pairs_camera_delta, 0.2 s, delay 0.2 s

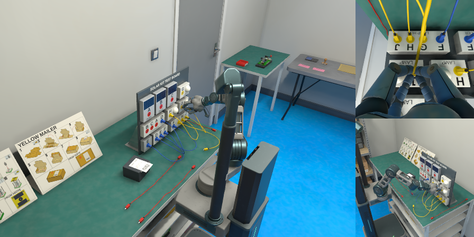R 59 -76 2039, -70 20 69, -71 -33 -62, 11, tips 0 -15 158, 11 0 157, 0 16 158, -16 0 158. Base. Camera 1214, 4 -84 -53

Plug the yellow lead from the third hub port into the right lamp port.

position x=-14 y=-3 z=+6 rotation rx=+0.2 ry=-0.3 rz=+0.1 grip=-11 thumb thumb_x=+0 thumb_y=+6 thumb_z=-2 index index_x=-8 index_y=+0 index_z=-1 middle middle_x=+0 middle_y=+0 middle_z=-1 ring ring_x=+2 ring_y=+0 ring_z=-2
